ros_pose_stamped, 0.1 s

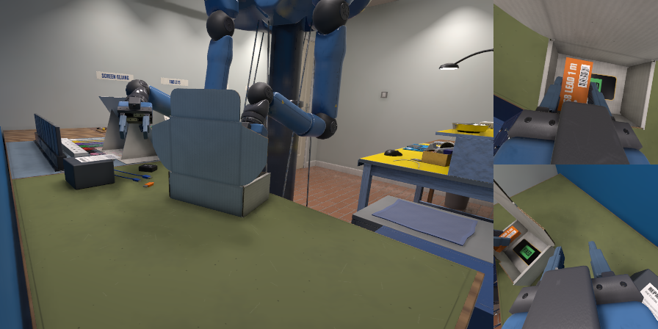R 540 -197 171, 60 60 -53, 71 -71 0, 49. L 447 94 97, 51 0 -86, 0 -100 0, 51. Base. Camera 1053 429 272, -87 -44 -23, -47 88 4
right_pose: {position: {x: 0.5397, y: -0.1968, z: 0.1714}, orientation: {x: -0.808, y: -0.334, z: -0.449, w: 0.185}}
right_gripper: {position: 0.0492}
left_pose: {position: {x: 0.4468, y: 0.0936, z: 0.0974}, orientation: {x: -0.965, y: 0.000, z: -0.263, w: 0.001}}
left_gripper: {position: 0.0510}
base: {forward: 0.0000, left: 0.0000, turn_left: 0.000}

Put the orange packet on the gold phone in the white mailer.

right_pose: {position: {x: 0.5391, y: -0.1963, z: 0.1710}, orientation: {x: -0.808, y: -0.335, z: -0.449, w: 0.185}}
left_pose: {position: {x: 0.4496, y: 0.0849, z: 0.0594}, orientation: {x: -0.965, y: 0.000, z: -0.263, w: -0.003}}
left_gripper: {position: 0.0492}
base: {forward: -0.0001, left: 0.0000, turn_left: 0.000}
